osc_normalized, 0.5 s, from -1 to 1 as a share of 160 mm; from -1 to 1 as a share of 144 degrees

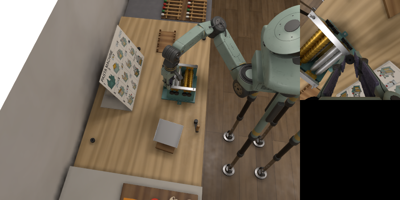R 643 34 146, 0 0 -100, 65 76 0, 23. Base. Camera 583 918 1387, 10 -52 -85, -99 -16 -2

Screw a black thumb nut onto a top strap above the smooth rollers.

[-0.003, -0.002, -0.001, 0.000, 0.000, -0.445, 1.00, 0.000, 0.000, 0.000]
